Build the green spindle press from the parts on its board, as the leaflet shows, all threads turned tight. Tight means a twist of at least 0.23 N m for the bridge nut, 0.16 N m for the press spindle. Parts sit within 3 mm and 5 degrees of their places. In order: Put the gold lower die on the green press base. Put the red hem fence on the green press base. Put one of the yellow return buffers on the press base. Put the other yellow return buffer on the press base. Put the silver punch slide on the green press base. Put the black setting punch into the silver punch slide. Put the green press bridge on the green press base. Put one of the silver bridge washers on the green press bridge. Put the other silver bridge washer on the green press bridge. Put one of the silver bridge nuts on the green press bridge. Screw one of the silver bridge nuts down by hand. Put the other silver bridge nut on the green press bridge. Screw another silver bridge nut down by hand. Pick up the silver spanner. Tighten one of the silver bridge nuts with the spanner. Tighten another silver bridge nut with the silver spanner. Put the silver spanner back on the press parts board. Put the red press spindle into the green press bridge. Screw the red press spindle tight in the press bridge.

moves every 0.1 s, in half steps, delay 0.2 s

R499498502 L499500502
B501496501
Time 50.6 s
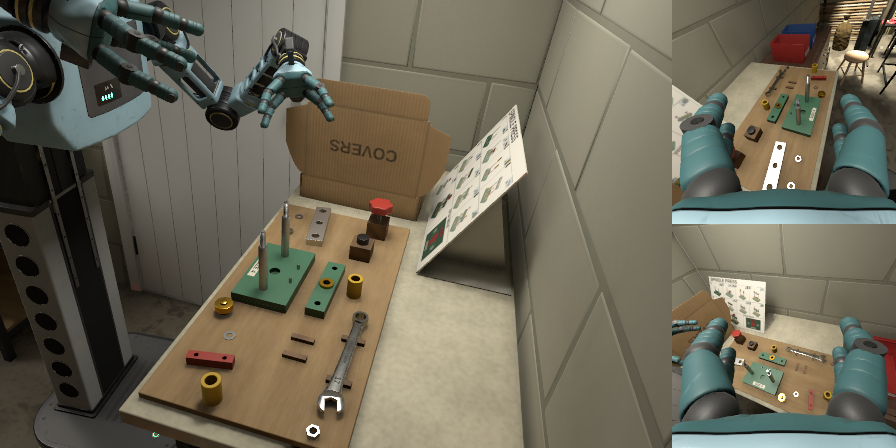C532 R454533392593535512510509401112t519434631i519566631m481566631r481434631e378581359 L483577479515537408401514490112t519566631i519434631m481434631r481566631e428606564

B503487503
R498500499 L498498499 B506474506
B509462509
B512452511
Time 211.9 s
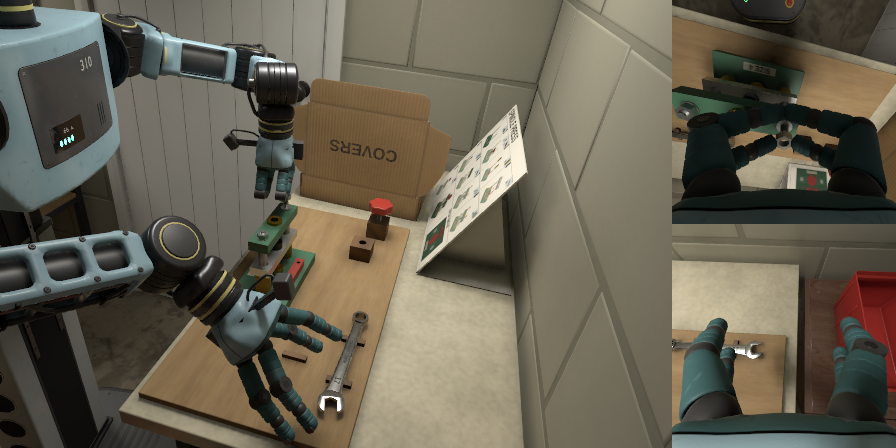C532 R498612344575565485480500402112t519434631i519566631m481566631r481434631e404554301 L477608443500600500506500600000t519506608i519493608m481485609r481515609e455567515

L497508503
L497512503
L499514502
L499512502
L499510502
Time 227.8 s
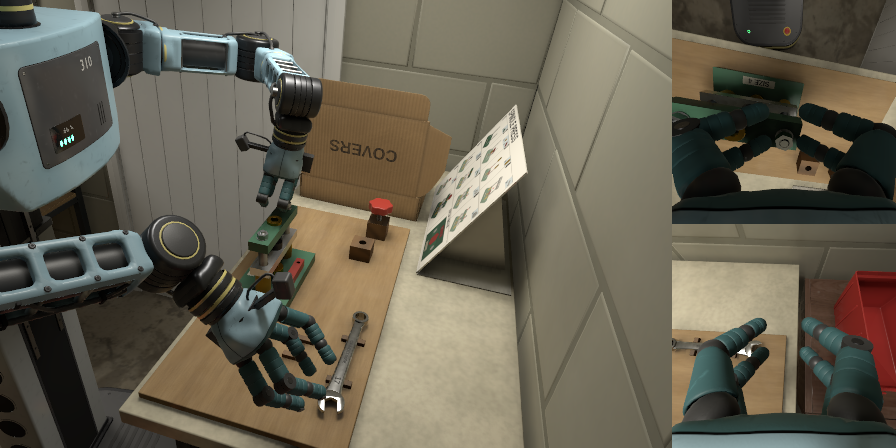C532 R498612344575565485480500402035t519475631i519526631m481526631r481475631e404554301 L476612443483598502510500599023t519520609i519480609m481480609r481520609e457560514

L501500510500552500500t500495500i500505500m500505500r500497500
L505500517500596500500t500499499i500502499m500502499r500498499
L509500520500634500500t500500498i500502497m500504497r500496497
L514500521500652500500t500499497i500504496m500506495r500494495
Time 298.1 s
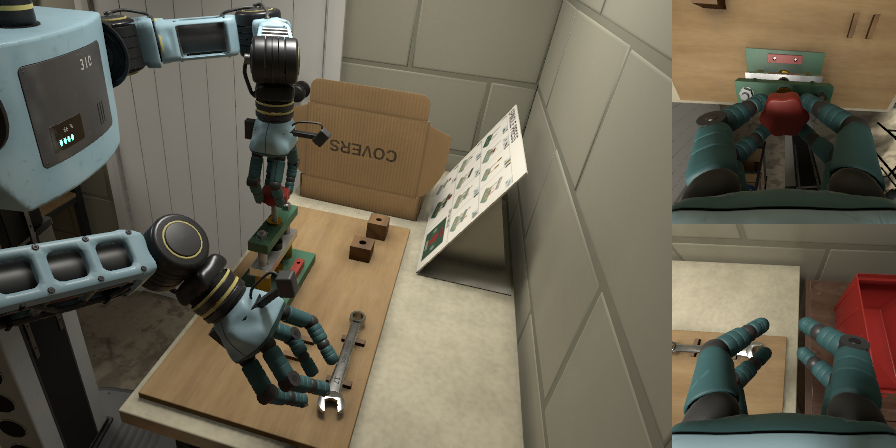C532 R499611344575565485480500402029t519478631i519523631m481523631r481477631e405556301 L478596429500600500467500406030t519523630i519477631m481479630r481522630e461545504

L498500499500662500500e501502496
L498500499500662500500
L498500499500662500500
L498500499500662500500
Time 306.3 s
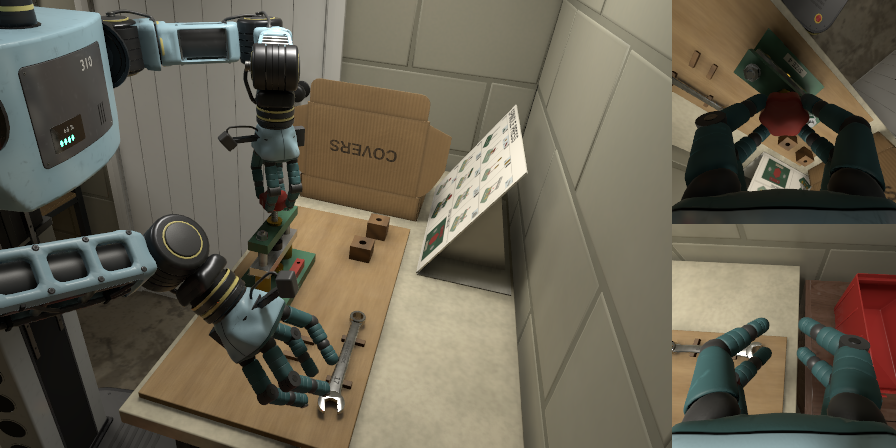C532 R499611344575565485480500402029t519478631i519523631m481523631r481477631e405556301 L478598429500600500457500590031t519524630i519476630m481478630r481522630e461549504

L496498499498496501500t500497499i500505499m500504499r500495499
Lt500501500i500499500m500499500r500501500
L496498501500486500500t500503500i500497500m500497500r500503500
L496498501500446500500t500504500i500495500m500495500r500504500
L496498501500400500500
L498500501500364500500t500501500r500502500
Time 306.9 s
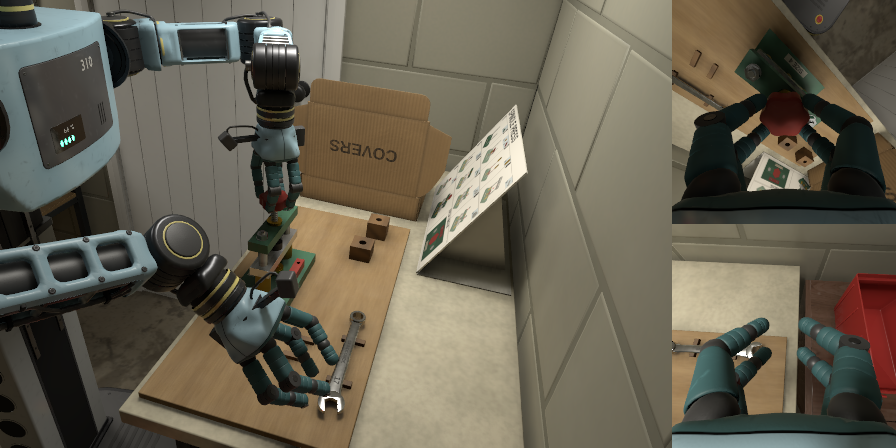C532 R499611344575565485480500402029t519478631i519523631m481523631r481477631e405556301 L478598429500600500455500589036t519526630i519475631m481477630r481524631e461549504

L498500501498346501500
L499500502498340501500
L499500502498338501500e499488498
L497498503500338500500
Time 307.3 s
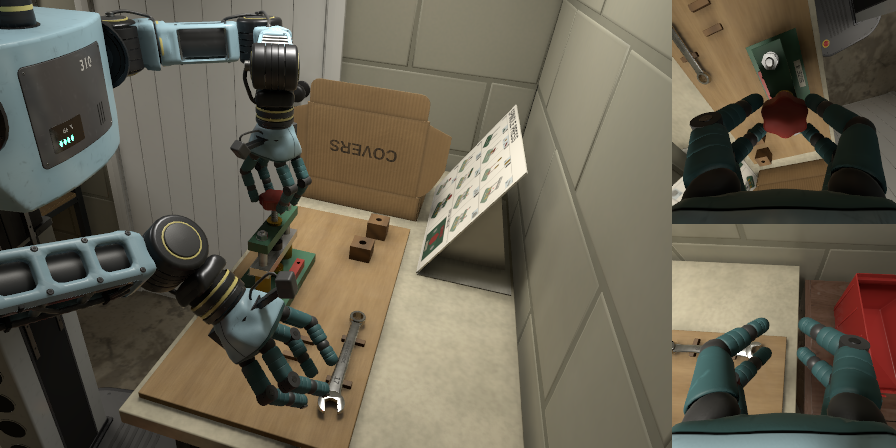C532 R499611344575565485480500402029t519478631i519523631m481523631r481477631e404556301 L478598429500600500412500548042t519529630i519471631m481473630r481528631e461548504

L499498502500336500500m500498500r500502500
L498498501500336500500t500501500i500499500
L499500502500336500500t500502500m500497500r500503500
L499500502500338500500t500502501i500498501m500498501
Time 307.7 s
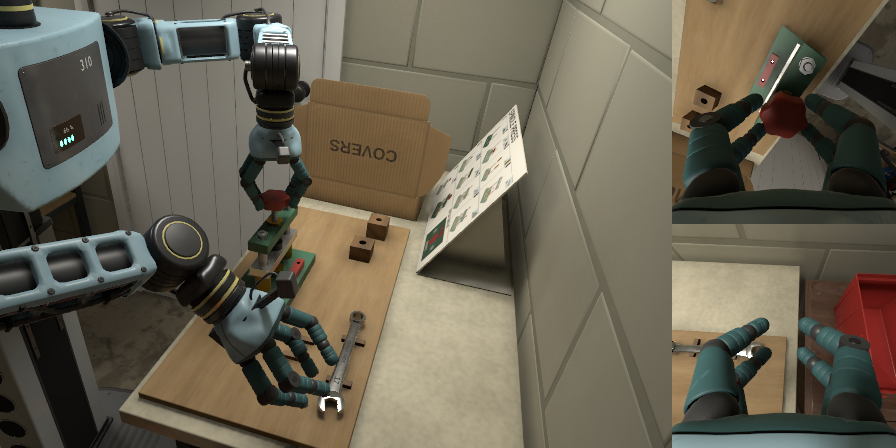C532 R499611344575565485480500402029t519478631i519523631m481523631r481477631e405556301 L478598429500600500407500464042t519529630i519471631m481472630r481528631e461547504

L497500503500338500500
L497498503500338500500t499501501
L496498501500336500500
L499498502500336500500e499490502
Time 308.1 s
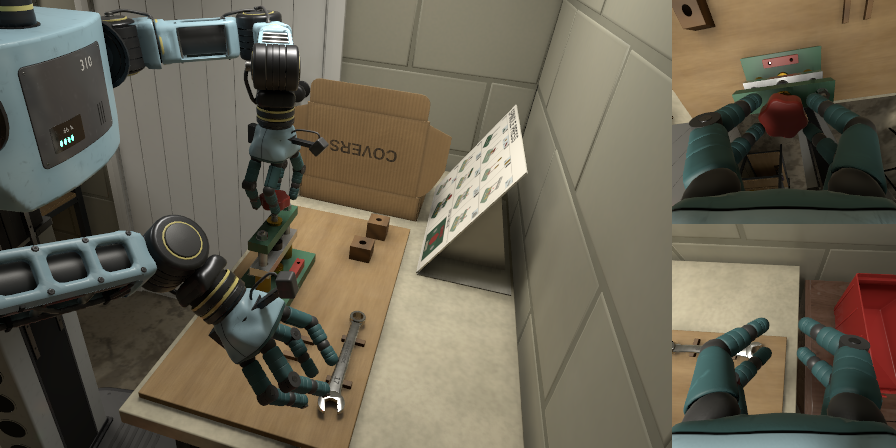C532 R499611344575565485480500402029t519478631i519523631m481523631r481477631e405556301 L478598429500600500468500405045t519531631i519469631m481470631r481530631e461546504

L499500502500336500500
L499500502500338500500
L499498502500338500500
L498498501500338500500
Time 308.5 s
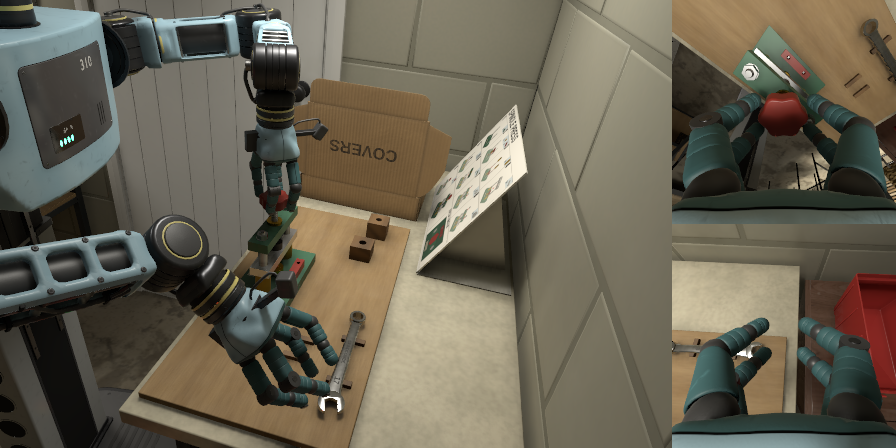C532 R499611344575565485480500402029t519478631i519523631m481523631r481477631e405556301 L478598429500600500553500415046t518531631i519469632m481469631r481531631e461545504

L498498501500336500500e499486496
L498500501500336500500
L499500502500336500500
L499498502500336500500
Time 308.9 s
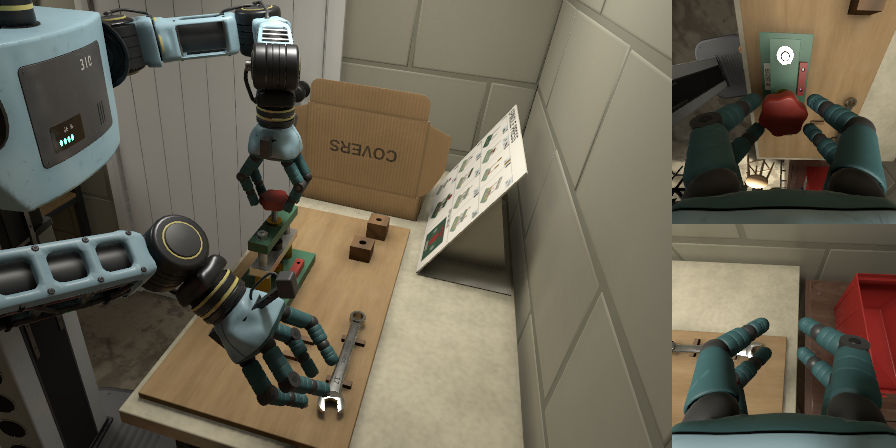C532 R499611344575565485480500402029t519478631i519523631m481523631r481477631e405556301 L478598429500600500599500486046t518531631i519469632m481469631r481531631e461544504

L497498503500346500500
L497498503500386500500
L497500503500434500500
hold
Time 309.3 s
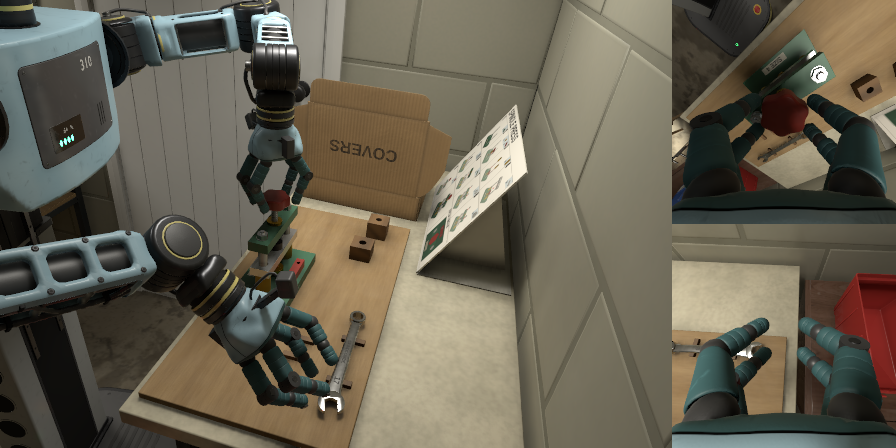C532 R499611344575565485480500402029t519478631i519523631m481523631r481477631e405556301 L478598429500600500574500567046t518531631i519469632m481469631r481531631e461541504

L499500502
hold
hold
Lt500494500i500507500m500506500r500495501
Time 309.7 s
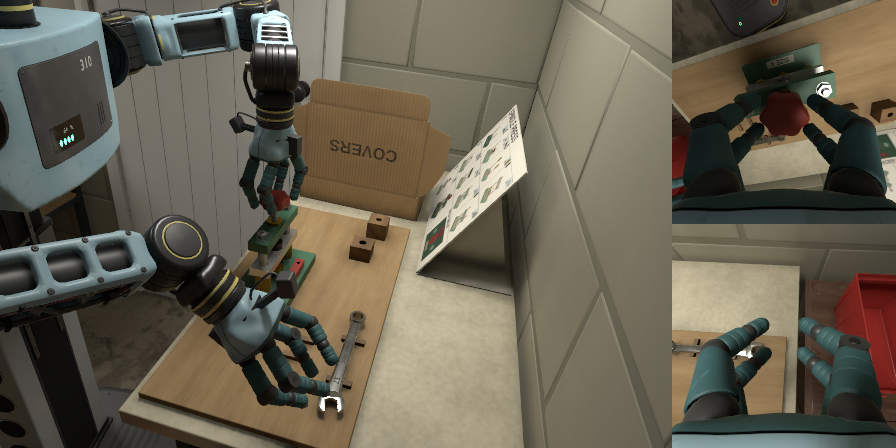C532 R499611344575565485480500402029t519478631i519523631m481523631r481477631e405556301 L478598429500600500552500585046t518531631i519469632m481469631r481531631e460541504

L498498501498502501500t500498499i500503499m500502499r500498500
L498498501500504500500t500493498i500511497m500510498r500490498
L499498502500514500500t500495500i500506500m500505500r500495500
L497500503499554498500t500499501
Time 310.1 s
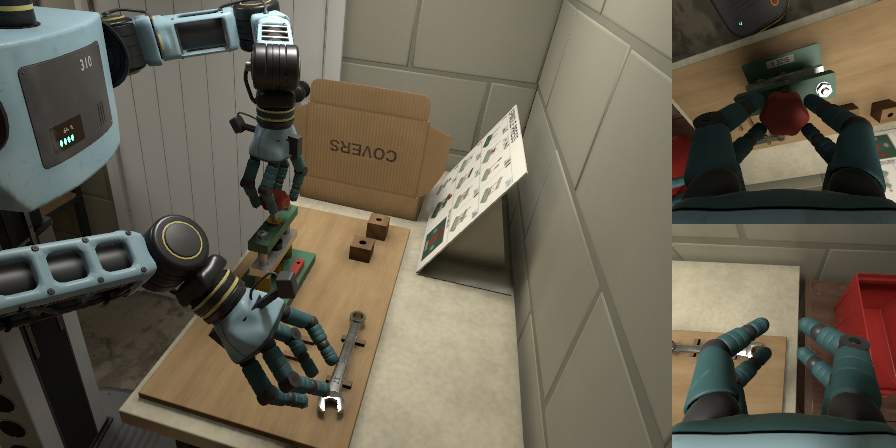C532 R499611344575565485480500402029t519478631i519523631m481523631r481477631e405556301 L478598429500600500552500585040t518528631i519472631m481472631r481528631e460541504

L497500503499598498500i500501500m500499500r500500501
L499502502500636500500t500495498i500510497m500509498r500491498e501506502
L499502502500654500500t500488496i500518494m500517494r500481494
L499502502500660500500t500485495i500522492m500522492r500477491
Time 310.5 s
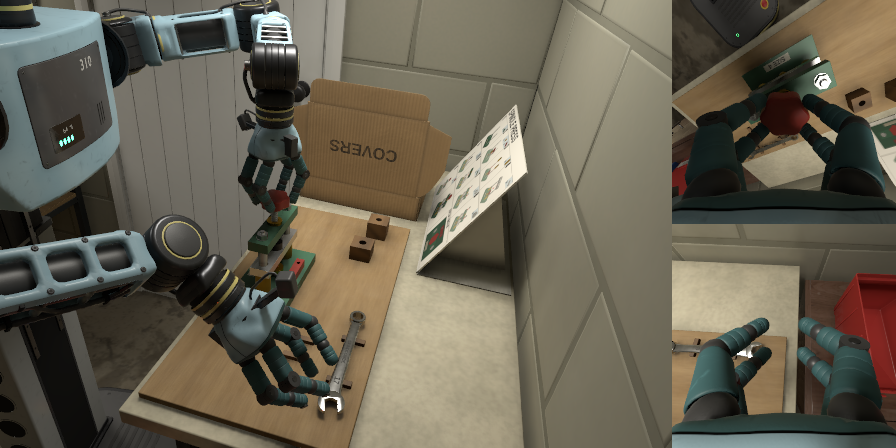C532 R499611344575565485480500402029t519478631i519523631m481523631r481477631e405556301 L478598429500600500576500565035t518526631i519475631m481476631r481525631e460542504

L499502502500662500500t500487496i500522492r500479492
L499500502499662498500
L499500502499664498500i500522492
L499500502499664498500
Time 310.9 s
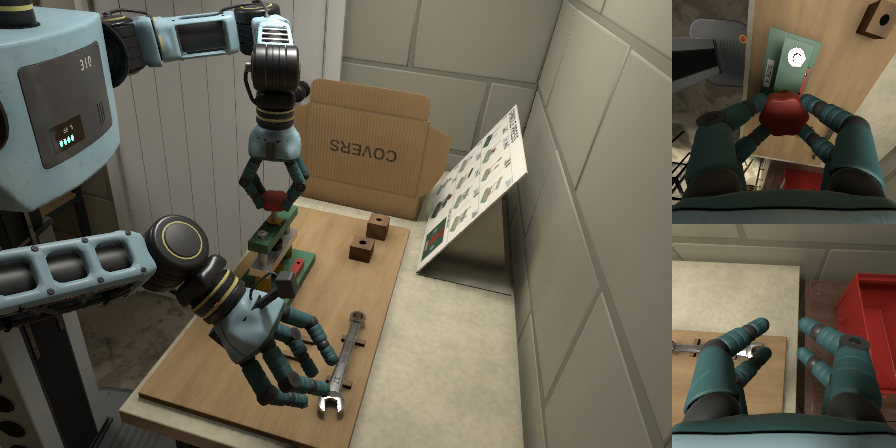C532 R499611344575565485480500402029t519478631i519523631m481523631r481477631e405556301 L478599429500600500599500486031t519523630i519477631m481478630r481522630e461543504

L501500502499664498500
L501500502499662498500
L501500502499662498500e501506498
L500500500499662498500
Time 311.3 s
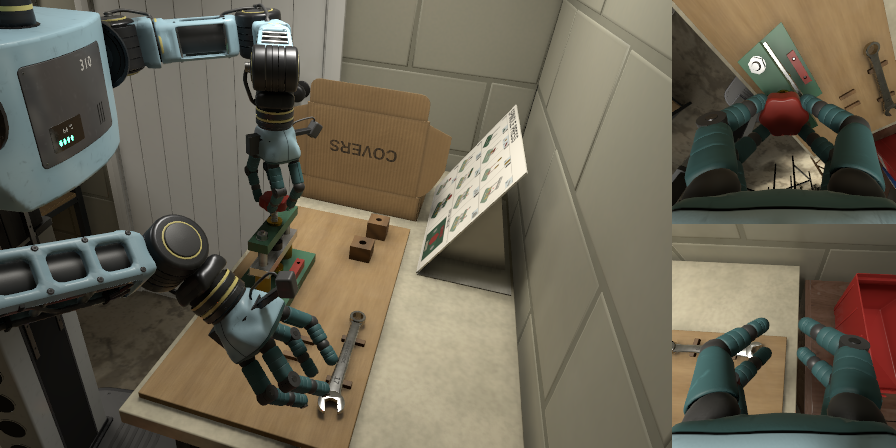C532 R499611344575565485480500402029t519478631i519523631m481523631r481477631e405556301 L478599429500600500552500415031t519523630i519477631m481478630r481522630e461545504

L500500500500664500500
L500500500500664500500
L500500500500664500500
L500500500499664498500
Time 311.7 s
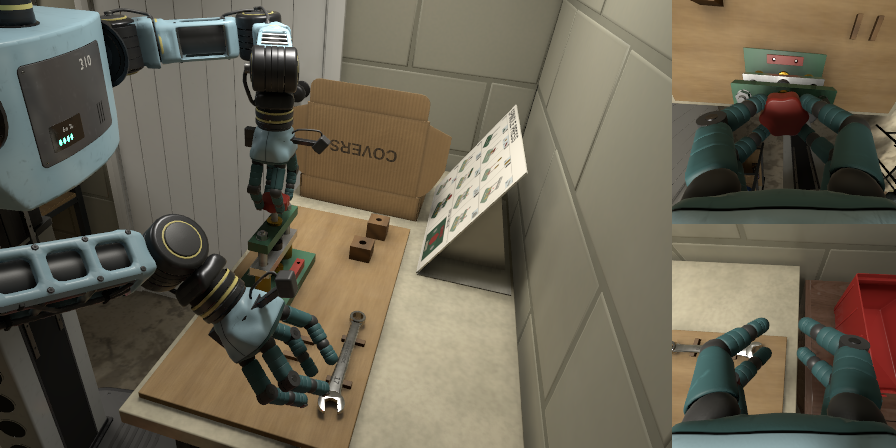C532 R499611344575565485480500402029t519478631i519523631m481523631r481477631e405556301 L478599429500600500468500405030t519523630i519477631m481478630r481522630e461546504

L500500500498664499500
L500500500498664501500e500502500
L499500498500664500500
L499500498500662500500
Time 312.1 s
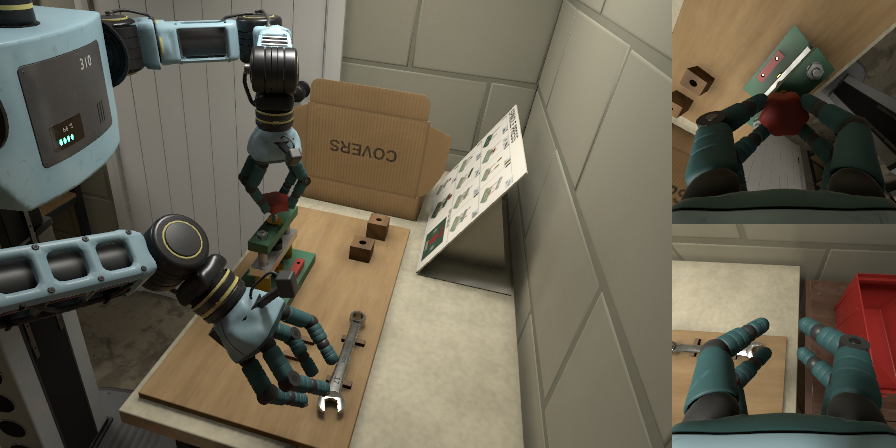C532 R499611344575565485480500402029t519478631i519523631m481523631r481477631e405556301 L478599429500600500411500454030t519523630i519477631m481478630r481522630e461548504

L499500498500662500500
L498500499500662500500
L498500499500656500500
L498500499500616500500
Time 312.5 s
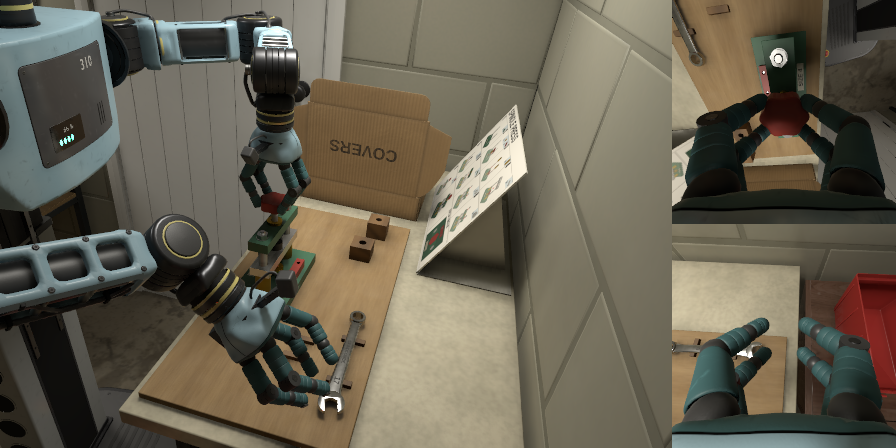C532 R499611344575565485480500402029t519478631i519523631m481523631r481477631e405556301 L478600429500600500413500548030t519523630i519477631m481478630r481522630e461548504

L498500499500568500500
hold
hold
hold
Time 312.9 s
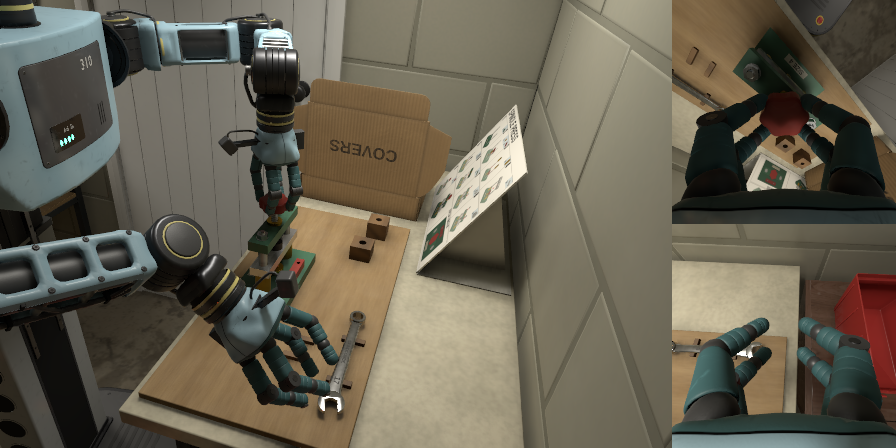C532 R499611344575565485480500402029t519478631i519523631m481523631r481477631e405556301 L478600429500600500455500589030t519523630i519477631m481478630r481522630e461549504

hold
L498498501500498500500t500491498i500517495m500515495r500484495
L498498501500496500500t500497500i500506499m500505499r500494499
L498498501500494500500t500501500i500499500m500499500r500501500
L498500501500486500500t500503500i500497500m500497500r500503500
